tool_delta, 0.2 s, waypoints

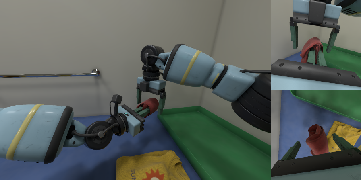R 58 198 384, -3 100 3, 67 4 -74, 110. L 47 200 357, 74 -1 67, 67 12 -73, 8. Base. Head -8 18. Camera 375, 0 31 95, 100 0 0

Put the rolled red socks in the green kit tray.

R500501514 L500500500500500500497 B500500500 E500502
